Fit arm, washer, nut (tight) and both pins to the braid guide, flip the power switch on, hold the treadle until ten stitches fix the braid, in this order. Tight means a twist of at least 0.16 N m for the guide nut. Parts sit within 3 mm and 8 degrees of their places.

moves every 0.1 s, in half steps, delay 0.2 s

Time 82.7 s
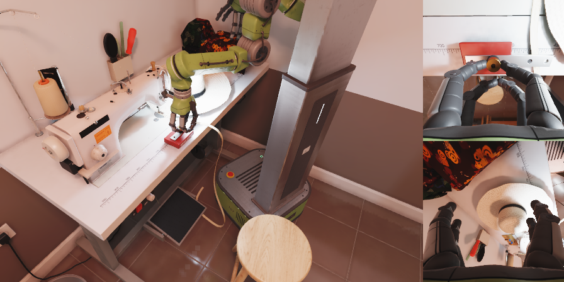C543 R526614560467594509541523412126t518426647i518574647m482574647r482426647e612591535 L483663439500600500555500583019t518517646i518482646m482502642r482514644e545605484

Lt500499500i500502500m500501500r500499500
Lt500501500i500499500m500499500r500501500
Lt500501500i500498500m500498500r500501500
Lt500502500i500498500m500498500r500502500
Lt500502500i500498500m500497500r500502500
Lt500502500i500498500r500501500
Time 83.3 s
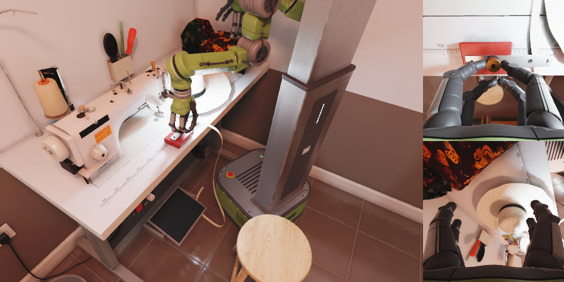C543 R526614560467594509541523412126t518426647i518574647m482574647r482426647e612591535 L483664439500600500555500583023t518519647i518480647m482500643r482516644e545605484

Lt500501500i500499500m500493501
Lt500499500i500501500m500486503r500502501
Lt500499500m500484503r500503502
Lm500487503
L500498500r500502501
L498496501m500496501
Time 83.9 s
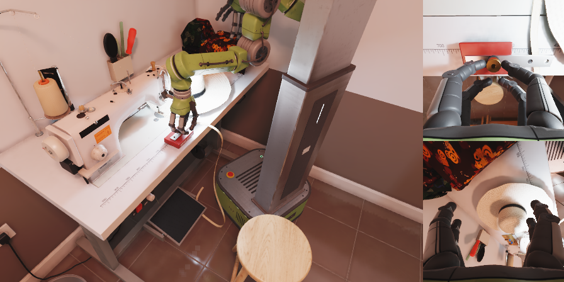C543 R526614560467594509541523412126t518426647i518574647m482574647r482426647e612591535 L483664439500600500555500583025t518520647i518479647m482488645r482518645e545605484

L494496505
L491498508r500501500
L488498511
L486498510
L489498507
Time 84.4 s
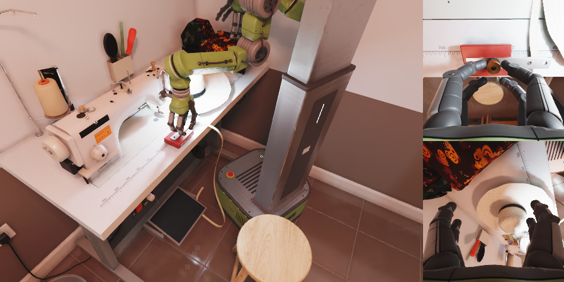C543 R526614560467594509541523412126t518426647i518574647m482574647r482426647e612591535 L481663440500600500555500583024t518520647i518480647m482480647r482520646e544606483

hold
hold
hold
L500500500t500495500i500504500m500504500r500496500
Li500505500m500505500
Lt500495500i500505500r500496500
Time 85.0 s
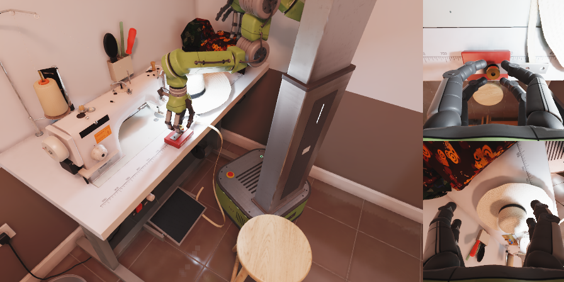C543 R526614560467594509541523412126t518426647i518574647m482574647r482426647e612591535 L479663441500600500555500583024t518520647i518480647m482480647r482520646e544606482

Lt500495500i500505500m500505500r500496500
Lt500495500i500505500m500505500r500496500
Lt500495500i500505500m500505500r500496500
Lt500495500i500505500m500505500r500496500
Lt500495500i500505500m500505500r500496500
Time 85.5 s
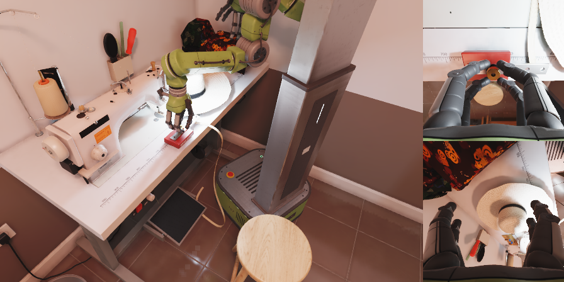C543 R526614560467594509541523412126t518426647i518574647m482574647r482426647e612591535 L479663441500600500555500583008t518512647i518487647m482487647r482514646e544606482

Lt500495500i500505500m500505500r500496500
Lt500496500i500505500m500500499r500495500
Li500504500m500499499r500495500
L501498502500502500500r500495500
L501498502500506500500t500496498i500506497m500506498r500496498
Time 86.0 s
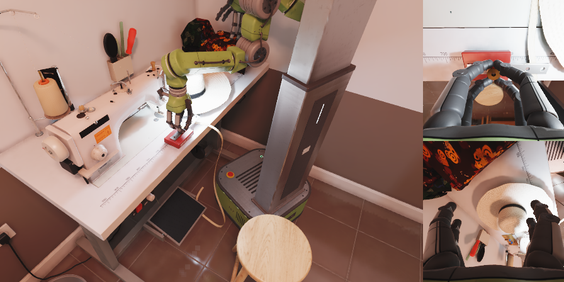C543 R526614560467594509541523412126t518426647i518574647m482574647r482426647e612591535 L479663441500600500555500583000t518506647i518492647m482491647r482509647e544606482

L500498500500508500500t500489495i500515492m500516494r500488494
L500500500500514500500t500484491i500522487m500523489r500481489
L500498500499522502500t500481489i500526484m500525486r500477486
L500498500499534502500t500480488i500529482m500526484r500474484
L500498500500554500500t500478487i500532480m500528483r500472482
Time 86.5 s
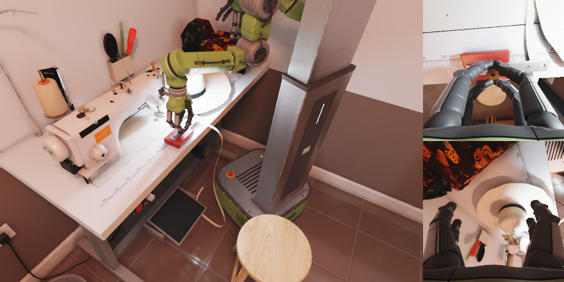C543 R526614560467594509541523412126t518426647i518574647m482574647r482426647e612591535 L479663441501600500562500578000t518504646i518494647m482495645r482506646e544606482

L499498502500572500500t500477486i500533478m500529481r500470481
L498498501500590500500
L499498502500602500500
L499498502500606500500
L499498502500606500500
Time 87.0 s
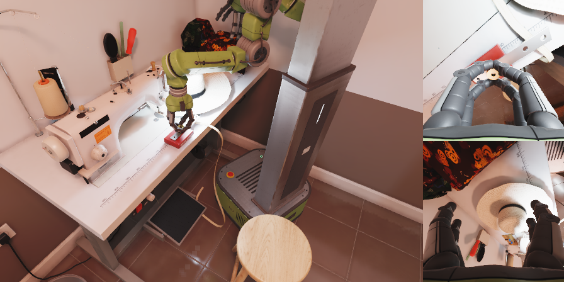C543 R526614560467594509541523412126t518426647i518574647m482574647r482426647e612591535 L479663441500600500596500527000t519503646i518494646m482496645r482506645e544605482

L499498502500604500500
L499498502500606500500
L499498502500606500500
L502500501500606500500
L502500499500604500500
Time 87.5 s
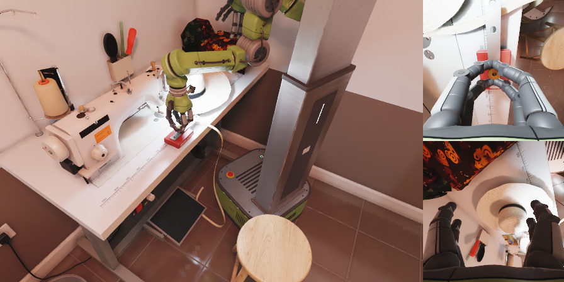C543 R526614560467594509541523412126t518426647i518574647m482574647r482426647e612591535 L479663441500600500576500435000t519503646i518494646m482497644r482505645e544605482

L502498499500604500500
L501498498500604500500r500472481
L501500498500604500500m500526483
L500500500500604500500
L498498499500604500500
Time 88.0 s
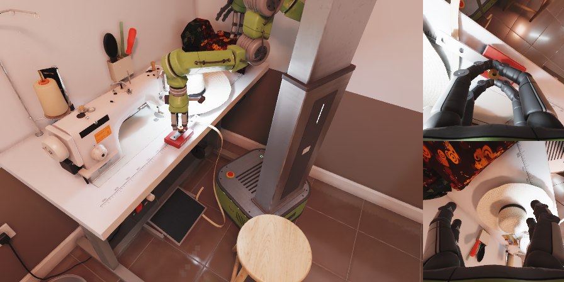C543 R526614560467594509541523412126t518426647i518574647m482574647r482426647e612591535 L479663442500600500488500401000t519503646i518494646m482498644r482505645e544604482

L498498499499604502500
L498500499499604502500
L498498499500604500500
L498498499500604500500
L499500502500604500500t499480487i500532479
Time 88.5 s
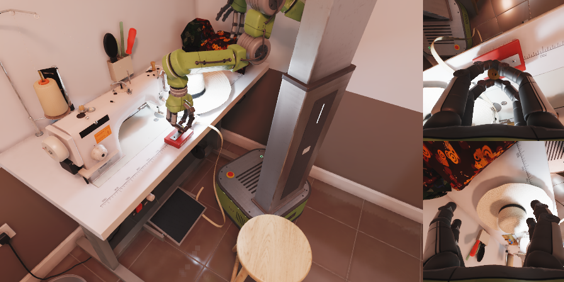C543 R526614560467594509541523412126t518426647i518574647m482574647r482426647e612591535 L479663441500600500411500454000t519503646i518494646m482498644r482506645e544603482

L499500502500604500500
L499498502502606501500
L499498502502606501500
L501500502500604500500r500469480
L499500502499604502500e502502501
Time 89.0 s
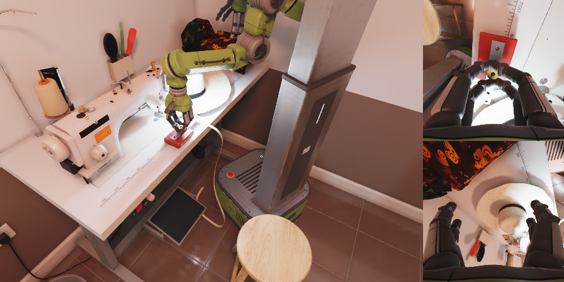C543 R526614560467594509541523412126t518426647i518574647m482574647r482426647e612591535 L479663441500600500412500547000t519502645i518493647m482498644r482507646e544602482

L500500500500604500500
L502500501500600500500
L500500500500588500500
L500500500500566500500
L500500500502534501500
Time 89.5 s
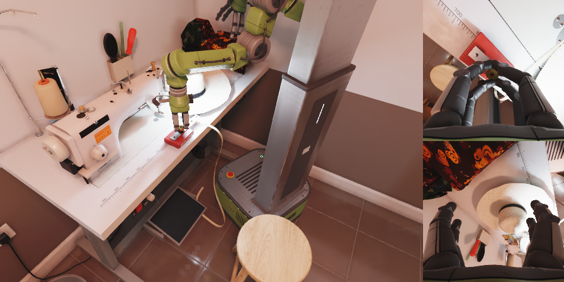C543 R526614560467594509541523412126t518426647i518574647m482574647r482426647e612591535 L479663442500600500487500599000t519502645i518493647m482499643r482506646e544602482

hold
L500500500500500500500
hold
hold
hold
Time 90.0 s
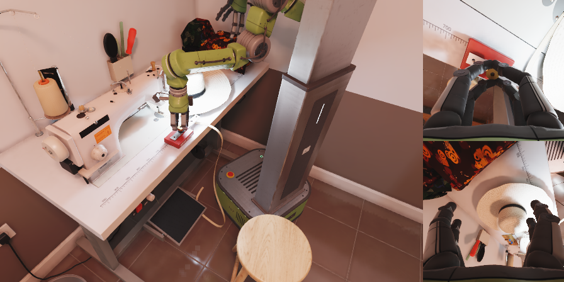C543 R526614560467594509541523412126t518426647i518574647m482574647r482426647e612591535 L479663442500600500509500600000t519502645i518493647m482499643r482508646e544601482

hold
hold
hold
L500500500500472500500m500524484
L500500500500442500500t500486491i500526484m500517490r500476486
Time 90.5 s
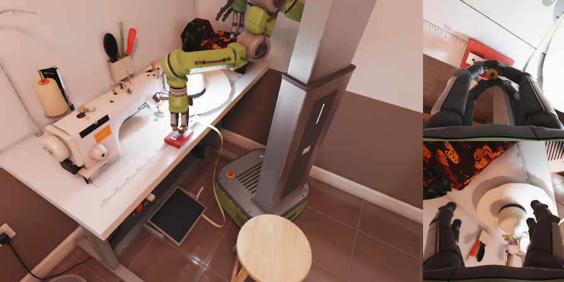C543 R526614560467594509541523412126t518426647i518574647m482574647r482426647e612591535 L479663442500600500509500600000t519502645i518493647m482499643r482508646e544601482

L500500500500416500500t500499498i500509494m500502499r500491495
L500500500500398500500t500508501i500496499m500491503r500503500
L500498500500390500500t499508501i500494500m500491503r500504500
L500500500500390500500m500493502
L502500501500388500500m500495502
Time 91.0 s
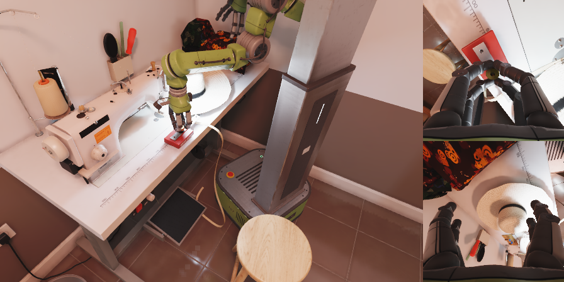C543 R526614560467594509541523412126t518426647i518574647m482574647r482426647e612591535 L479663442500600500444500583000t519507646i518492646m482493645r482508646e544602482

L502500501500388500500t500501500
L501498498500388500500m500499500r500501500
L502498499500390500500
L502498501500390500500
L502500501500388500500
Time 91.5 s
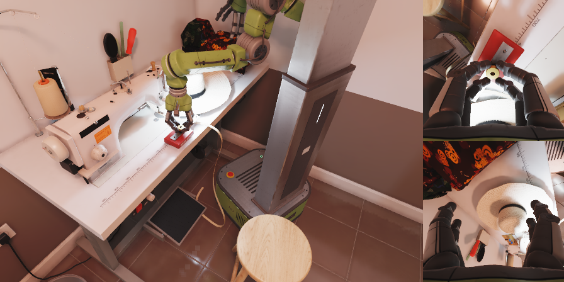C543 R526614560467594509541523412126t518426647i518574647m482574647r482426647e612591535 L479663441500600500400500493008t518512646i518488647m482487647r482512647e544603482

L500500500500388500500
L502500501500388500500
L502498501500390500500
L500498500500390500500
L500498500500388500500
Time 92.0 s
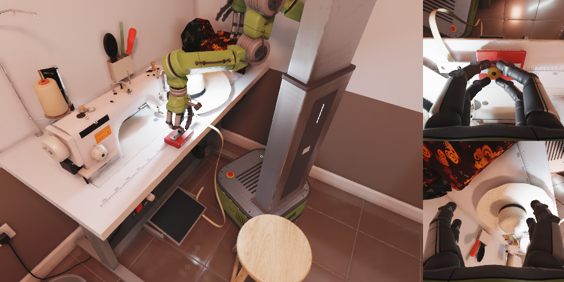C543 R526614560467594509541523412126t518426647i518574647m482574647r482426647e612591535 L479663442500600500456500410008t518512647i518488647m482488647r482512647e544604482

L502500501500388500500
L502500501500388500500
L502500501500390500500
L501500498500390500500
L501500498502388501500
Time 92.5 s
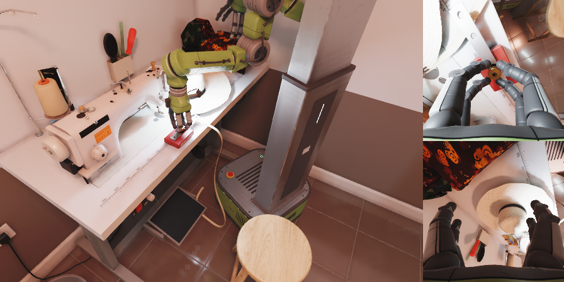C543 R526614560467594509541523412126t518426647i518574647m482574647r482426647e612591535 L479663442500600499555500416008t518512647i518488647m482488647r482512647e544605482

L502498501502388501500
L502498501500388500500
L502498501500388500500
L502500501500390500500
L501500498500390500500
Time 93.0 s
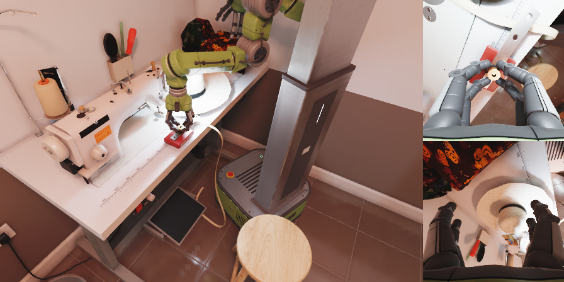C543 R526614560467594509541523412126t518426647i518574647m482574647r482426647e612591535 L479663442500600500600500505008t518512647i518488647m482488647r482512647e544605482

L502500501500390500500
L502498501500402500500
L500498500500420500500
L500498500500454500500
L502500501500484500500
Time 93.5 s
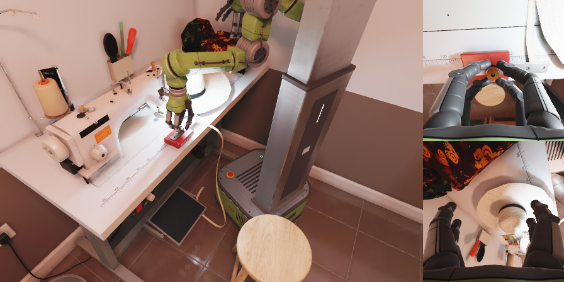C543 R526614560467594509541523412126t518426647i518574647m482574647r482426647e612591535 L479663442500600500553500585008t518512647i518488647m482487647r482512647e544606482

Lm500501500
hold
hold
hold
hold
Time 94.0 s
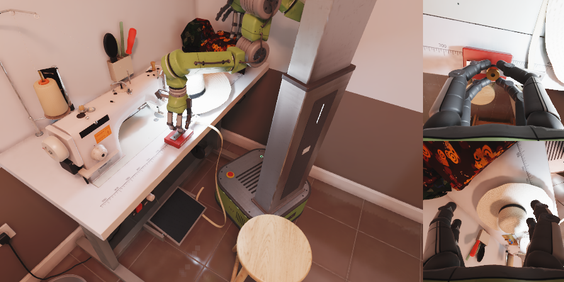C543 R526614560467594509541523412126t518426647i518574647m482574647r482426647e612591535 L479663442501600500540500591008t518512647i518488647m482488647r482512647e544606482

hold
hold
hold
hold
hold
